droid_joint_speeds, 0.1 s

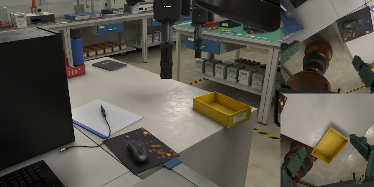R joints 25 130 -27 125 122 -68 22, 383 -524 1040, 0 0 -100, -5 -100 0, 118. L joints 109 38 -73 82 -72 97 -111, 510 -28 1124, 0 0 -100, 0 -100 0, 138. Torso joints 363. Camera 510 641 1337, 9 -92 -39, -100 -9 -2

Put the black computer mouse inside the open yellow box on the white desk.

[-0.56, -0.92, 1.04, -0.04, -0.61, -0.74, 1.03, 0.18, 0.00, 0.00, 0.00, 0.01, 0.00, 0.00, 0.01, 0.00, 0.000]
